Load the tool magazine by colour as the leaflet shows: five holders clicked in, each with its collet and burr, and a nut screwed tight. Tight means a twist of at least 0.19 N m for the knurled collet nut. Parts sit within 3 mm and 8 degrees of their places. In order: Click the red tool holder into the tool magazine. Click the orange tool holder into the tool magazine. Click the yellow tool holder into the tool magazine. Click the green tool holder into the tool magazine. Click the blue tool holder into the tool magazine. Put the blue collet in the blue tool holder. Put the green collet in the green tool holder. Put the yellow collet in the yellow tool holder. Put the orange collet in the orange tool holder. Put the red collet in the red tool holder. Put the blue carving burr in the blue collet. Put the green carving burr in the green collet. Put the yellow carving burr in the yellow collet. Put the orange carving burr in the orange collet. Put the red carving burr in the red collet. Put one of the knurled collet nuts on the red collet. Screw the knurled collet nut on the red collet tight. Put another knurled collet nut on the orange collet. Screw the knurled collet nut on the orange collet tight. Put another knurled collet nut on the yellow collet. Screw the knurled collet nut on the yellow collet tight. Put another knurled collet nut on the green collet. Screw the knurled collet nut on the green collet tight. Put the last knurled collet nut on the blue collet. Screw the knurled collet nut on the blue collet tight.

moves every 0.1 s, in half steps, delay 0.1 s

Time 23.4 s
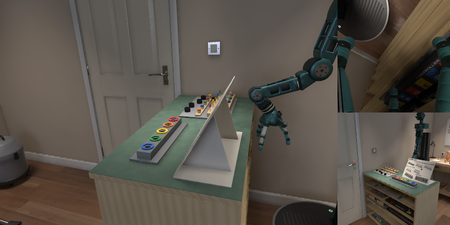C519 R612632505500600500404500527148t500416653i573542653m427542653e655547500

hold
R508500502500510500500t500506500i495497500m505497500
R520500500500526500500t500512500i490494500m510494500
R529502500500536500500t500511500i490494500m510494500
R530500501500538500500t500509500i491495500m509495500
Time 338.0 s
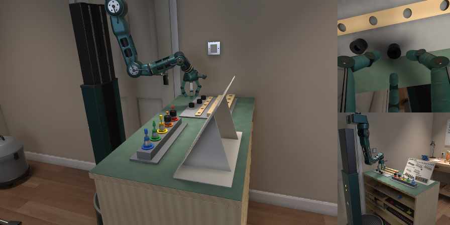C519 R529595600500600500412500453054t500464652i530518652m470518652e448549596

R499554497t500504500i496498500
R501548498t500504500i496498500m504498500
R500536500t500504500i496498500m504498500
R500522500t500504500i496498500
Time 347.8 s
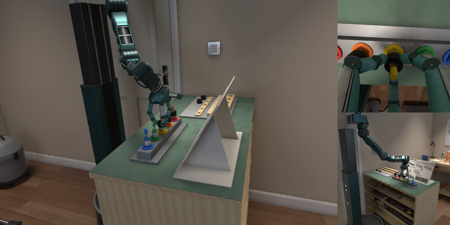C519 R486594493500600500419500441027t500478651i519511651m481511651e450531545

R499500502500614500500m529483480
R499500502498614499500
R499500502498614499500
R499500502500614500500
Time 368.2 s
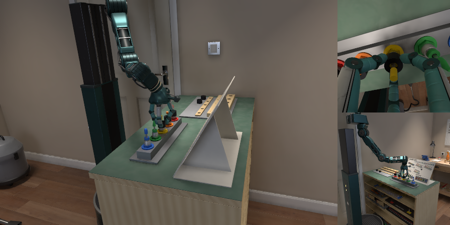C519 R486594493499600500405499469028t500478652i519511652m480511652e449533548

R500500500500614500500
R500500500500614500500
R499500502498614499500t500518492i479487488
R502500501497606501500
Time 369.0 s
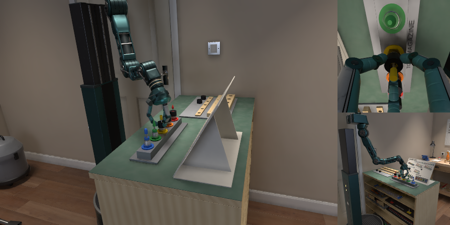C519 R486594493500600500441500581028t500478652i519511652m480511652e447544566

hold
hold
Rt500517492i480488488m519488489
R502498501
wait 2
Rt500509496i489493495m510494495
R502496501t500499500i499500500m501500500
Ri501500500m499500500
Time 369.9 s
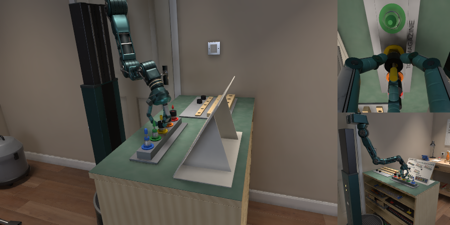C519 R486594493500600500440500580029t500477652i519511652m480512652e447544566

R502496501500492500500t500499500i501501500m499501500
R500496500500454500500t500498500m498501500
R497498501500412500500t500497500i501501499m498501500
R498502499500390500500t500497500i502501499m498501500
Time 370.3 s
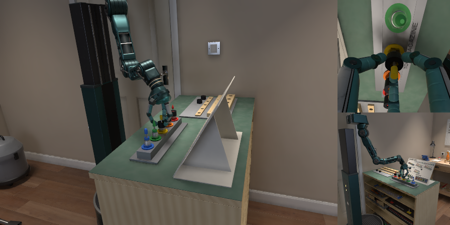C519 R486593493500600500424500565034t500475652i522513653m478513652e447543565

R501502498500386500500
R501500498500386500500t500499500i502501500
R500500500500386500500t500499500m499501500
R500500500502386501500t500499500
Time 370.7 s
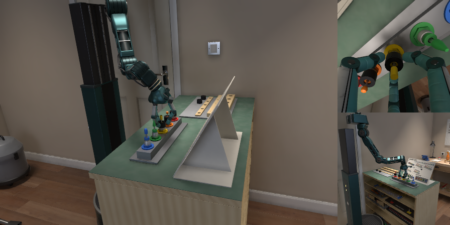C519 R486594493500600499401500488038t500472652i524514652m477514652e447538555

R498498499502386501500t500499500m498501500
R499498497502386501500t500499500
R500500500502394501500
R502498501503432499500
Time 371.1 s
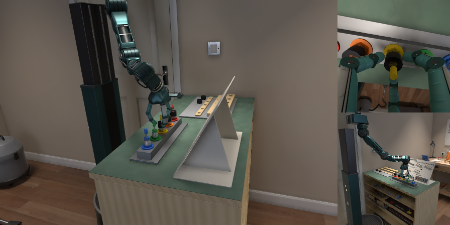C519 R486594493500600500442500419041t500471652i524514652m475515652e452527541

R502498501501474498500i501501500
R499498502500496500500
R499500502
hold
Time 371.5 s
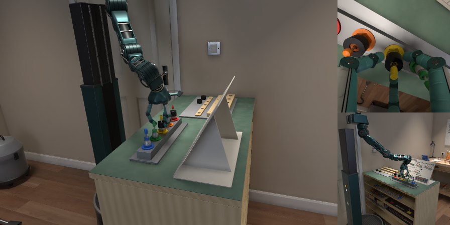C519 R486593493500600500460500408042t500471652i525515652m475515652e455522537

hold
hold
hold
hold
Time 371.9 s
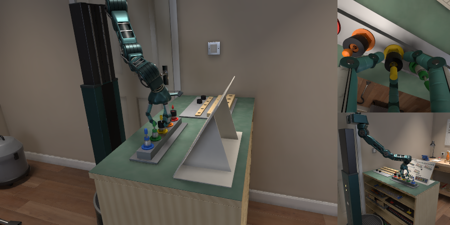C519 R486594493500600500460500408042t500471652i526515652m475515652e455521537

R498502499
hold
hold
hold
Rt500502500i498499500m502499500
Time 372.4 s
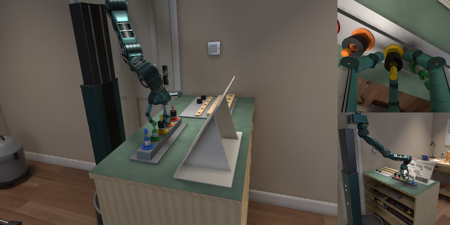C519 R486594493500600500460500408042t500471652i526515652m475515652e455521536

R500502500t500505500i497498500m503498500
hold
Rt500505500i497498500m503498500
Rt500499500i497498500m503498500
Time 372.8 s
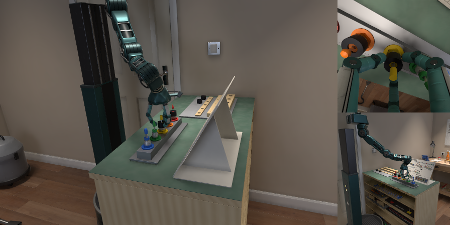C519 R486594493500600500460500408035t500475652i523513652m477513652e456521536

R500502500500508500500t500499500i497498501m503498501
R500502500500546500500t500505498i496498498m504497498
R500502500500588500500t500515495i486492493m514492493
R499500502500610500500t500518492i482490489m519489489
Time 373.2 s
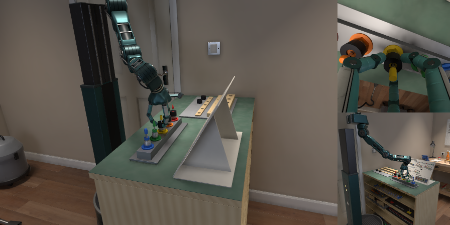C519 R486594492500600500440500420031t500475652i520511652m479512652e454523538

R499498502498614499500t500519491i481489489m521488488
R499498502498614499500t500520491i479488488m523487487
R500498500500614500500t500522490i477487486m525485485
R500498500500614500500t500524488i474485484m527484482
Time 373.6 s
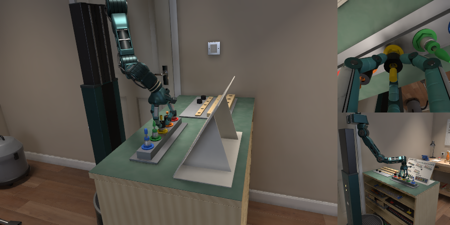C519 R486595493500600500401500490028t500477652i519511651m480511652e447536552

R502498501497614501500
R501498503497614501500t500523488i475486484m527485483
R502498501498606499500t500523489i476486485
R503498499498568499500
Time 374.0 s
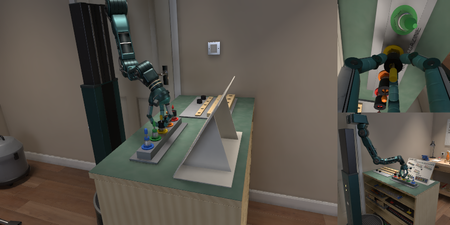C519 R486595493500600500425500566028t500477652i519511651m480511651e446543563

R503498499498526499500t500522489i476487485m526485484
hold
hold
R503496499t500517492i482490490m520489489
R502496501501500503500t500506498i493496497m507496497
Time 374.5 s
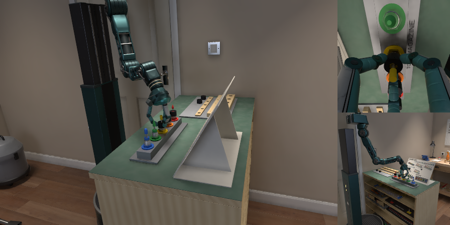C519 R486595493501600499441501580028t500477652i519511651m480511651e447544566

R503494499t500499500i501500500m499500500
R501494498500492500500t500499500
R500496500500452500500t500498500i501500500m499501500
R499500502502410501500t500498500i501500500m499501500
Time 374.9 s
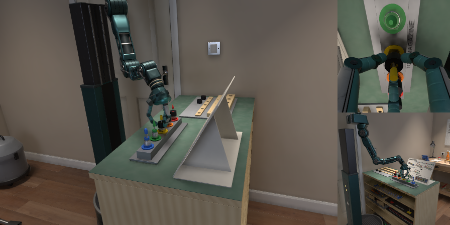C519 R486594493500600499439501579032t500476652i521512652m478513652e447544566

R500502500502390501500t500497500i502501500m498501500
R501500498501386498500i502501499
R501500498501386498500
R498500499500386500500t500499500i502501500m499501500
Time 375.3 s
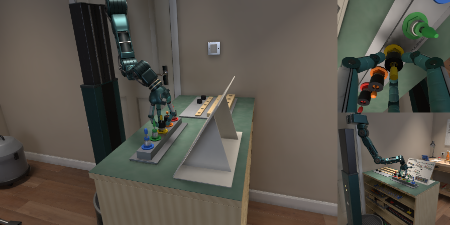C519 R486594493500600500402500519037t500473652i522513652m477513652e446540558

R498500499500386500500t500499500i502501501
R500500500502386501500t500499500m499501500
R500498500502386501500t500499500
R500498500502394501500
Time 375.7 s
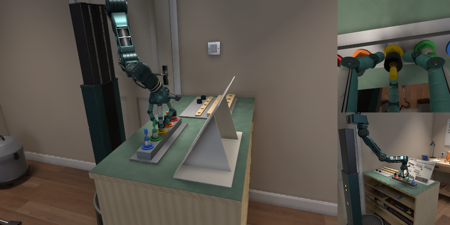C519 R486594493500600499420500440040t500471652i524514652m476514652e450530545

R502498501502432501500
R502498501502474501500
R499500502500496500500
hold
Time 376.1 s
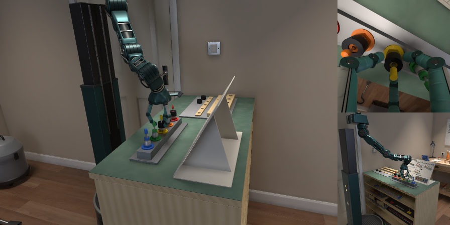C519 R486594493500600500460500408041t500471652i525514652m475514652e456521536

hold
R501500498t500503500i499499500m502499500
R501502498t500505500i497498500m504498500
hold
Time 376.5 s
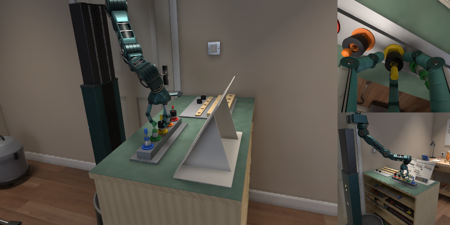C519 R486594493500600500460500408040t500472652i524514652m476514652e455521537

R500502500t500505500i497498500m504498500
Rt500499500i497498500m503498500
R500500500500508500500t500501500i500500501m501500500
R500502500500546500500t500511495i488493494m513493494
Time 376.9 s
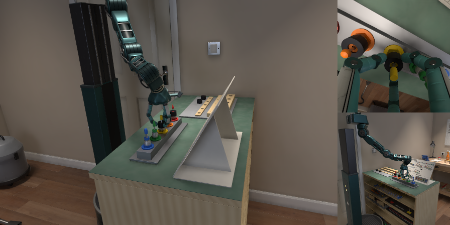C519 R486594493500600500460500408032t500475653i521512652m479512652e456521536

R500502500500588500500t500522490i476486486m524486486
R500500500500610500500t500526487i472484482m529483481
R500500500498614499500t500524488m528484482
R500500500498614499500i474485483m527484482
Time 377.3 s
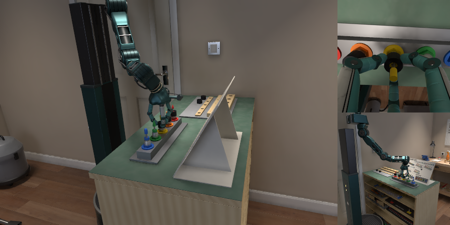C519 R486594493499600500419500442028t500477652i519511651m481511652e450530544

R500500500498614499500t500522489i475485484m526485483
R500500500500614500500i476486485m525485484
R500500500500614500500t500521489
R500500500498614499500
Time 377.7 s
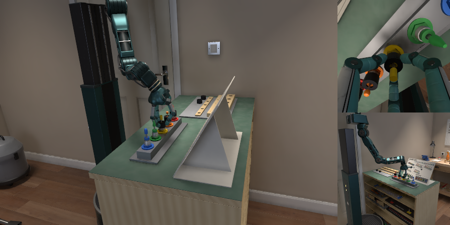C519 R486595493499600501402499521028t500477652i519511651m481511651e446540558

R500498500498608499500
R503498499498568499500
hold
hold
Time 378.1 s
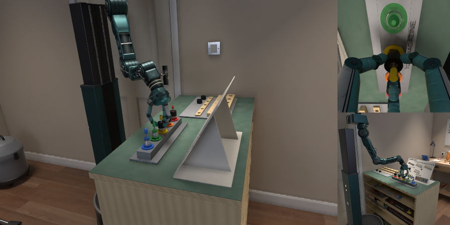C519 R486595493500600500439500579028t500478652i519511651m481511651e447544566

R501498498500500500500
hold
Rt500516493i481489490m520488489
Rt500506498i493496497m507496497
R500496500t500499500i501500500m499500500
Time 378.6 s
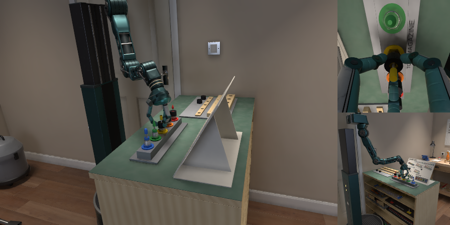C519 R486595493500600500441500581028t500477652i519511651m480511652e447544566

Rt500499500
R500496500500492500500t500499500i501501500m499501500
R500498500502454501500t500498500i501501500m499501500
R499500502502414501500t500497499i502501499m498501499
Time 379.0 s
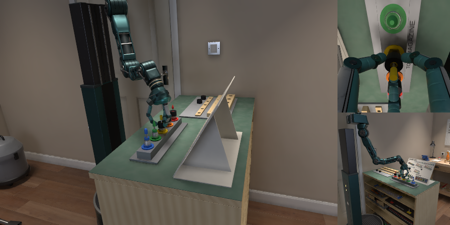C519 R486594493500600500436500577033t500475652i521512652m478513652e447544566

R500500500500394500500t500498499
R501500498500388500500t500498500i502501500m498501500
R501500498500388500500i502501501m498501501
R500500500501388498500i502501501
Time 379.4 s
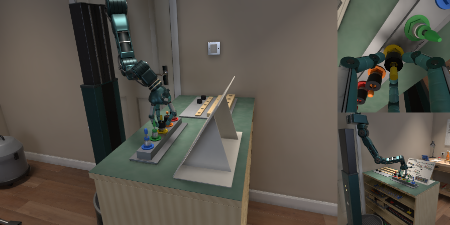C519 R486594493499600499401499511038t500472652i523513651m476514652e446540558

R500500500503388499500t500499501
R500500500502392501500
R500498500502416501500t500499500
R500498500503442499500
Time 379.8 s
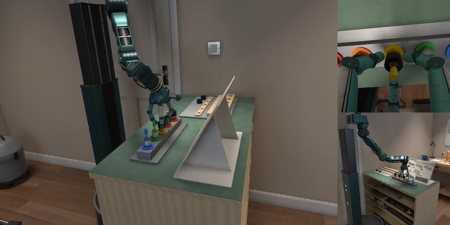C519 R486594493500600499422500437041t500471653i525514652m475514652e450531545

R500498500501470498500
R500500500500490500500
hold
hold
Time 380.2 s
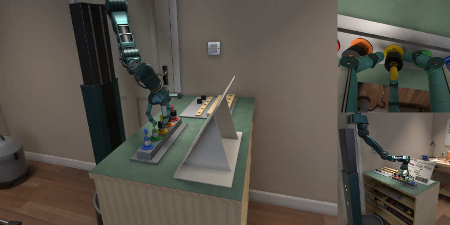C519 R486594493500600500436500423041t500471652i525514652m475514652e452527541

Rt500502500i499499500m502499500
R502502501t500508500i494496500m504498500
Rt500510500i492495500
Rt500505500i497498500m504498500
Rt500499500i501501500m504498500
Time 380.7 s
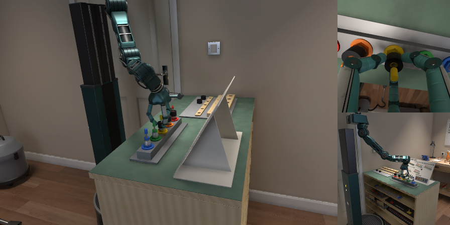C519 R486594493500600500435500424032t500477653i521512652m478513652e452526541

R498502499500508500500t500510495i487493494m513493494
R498502499500546500500t500521490i475485485m523487486
R500500500500586500500t500521490i475485485m523486486
R500500500500606500500t500522489i474485484m525486485
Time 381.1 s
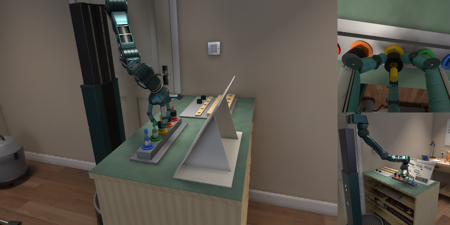C519 R486594493500600500426500433028t500478652i519511652m480511652e451529543

R500500500498612499500t500524487i471483481m528484482
R499500502498612499500t500527485i469482478m531482479
R500498500500612500500t500528484i468481477m532481477
R500498500500612500500
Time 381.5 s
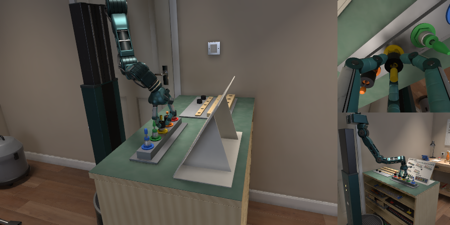C519 R486595493500600500400500506027t500478652i519511651m481511652e446539556

R500500500500608500500
R498500504500588500500t500525486m534480476
R498498504497562501500
R498500504499534502500
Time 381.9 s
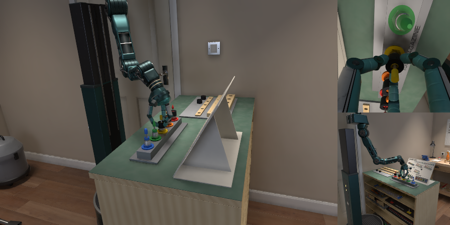C519 R486594492501600500429500570027t500480651i519511652m479512652e446543565

R497500505
Rt500522488m534481476
hold
Rt500516492i474485484m527485484
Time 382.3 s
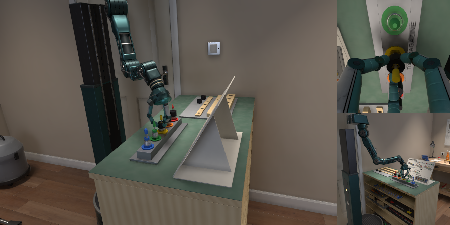C519 R486594492500600499440501580027t500482650i520511652m479512652e447543566

R497498507t500506498i490495496m510494496
R497496507t500499500i501500500m500500501
R498496508502502501500m499500500
R498490508t500499499i501501499m499500499
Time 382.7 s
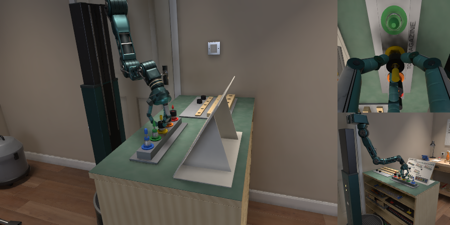C519 R486594492500600499440501580031t500480652i521512653m477513653e447543566

R497472505t500499499i501501499m499501499
R498454504t500495499i504502500m496503500
R501444503t500488500i509505500m491505500
R503446508500498500500t500488501m493504500
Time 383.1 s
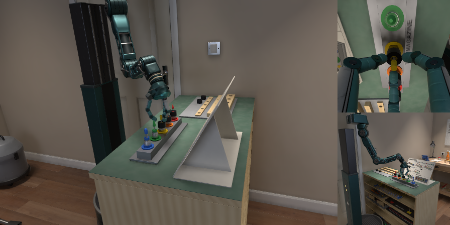C519 R486587493500600500441500580038t500475651i524514652m475515652e447543566

R513458528500490500500t500492501i505503500
R523472555502484501500
R531482579502478501500
R536486592500474500500
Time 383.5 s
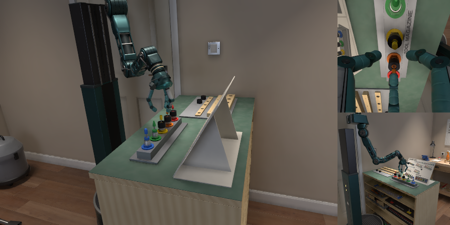C519 R489579501500600500434500575054t500465652i530518652m469518652e448544567

R540490598500472500500
R542492599502470501500
R543498597502470501500
R543502596502472501500
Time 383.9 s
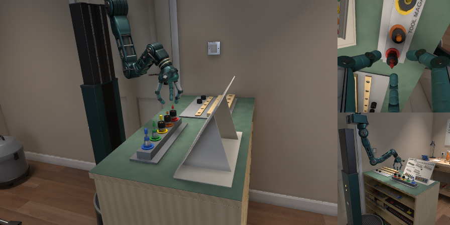C519 R498577522500600499420501560054t500465652i530518652m469518652e447547578

R545506596502472501500
R545508596503470499500
R545514596503470499500
R546516595501470498500
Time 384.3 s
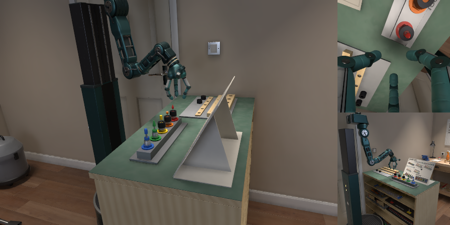C519 R508578542500600499409500541054t500465652i530518652m469518652e445549586

R546518595501470498500
R547520593503470499500
R546524595502470501500
R547524593500470500500
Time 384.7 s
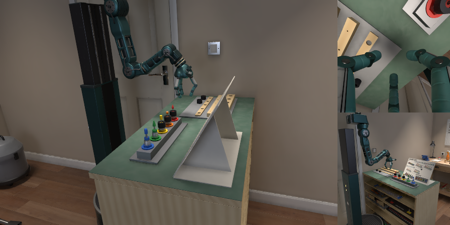C519 R518582562500600500402500520054t500465652i530518652m469518652e445549591

R545524592501470498500
R545524592503470499500
R546522595503470499500
R546522595501472498500
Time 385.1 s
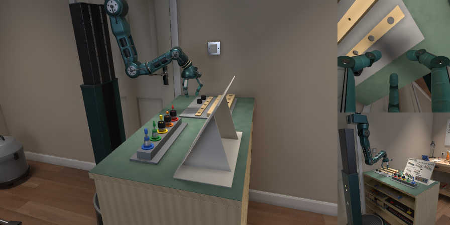C519 R527587582499600499400499498054t500465652i530518652m469518652e447549593

R544522594501474498500
R544520594503474499500
R542520593503474499500
R541520588501476498500
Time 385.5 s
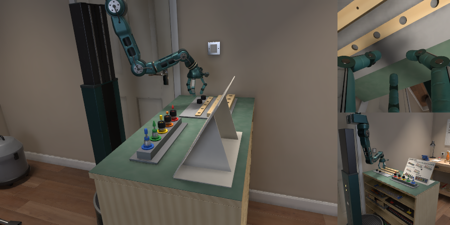C519 R537592602499600499402499478054t500465652i530518652m469518652e454548597

R535516572501480498500
R525510554503486499500
R515506529503492499500
R505502509
